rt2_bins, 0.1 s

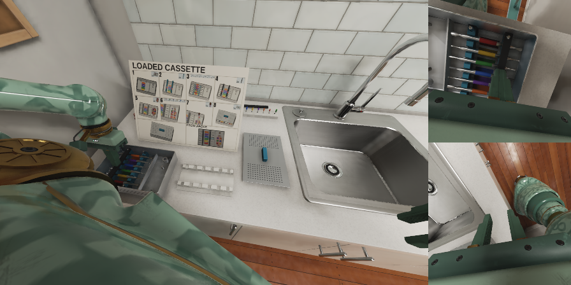R 364 -230 169, 0 0 -100, -99 -17 0, 30. L 161 466 50, -21 -9 -97, -41 91 1, 0. Base. Head 34 50. Camera 129 43 464, 53 36 -77, 55 -83 0

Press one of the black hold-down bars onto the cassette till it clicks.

0 128 128 128 128 128 128 186 128 128 128 128 128 128 255 128 128 128 128 128
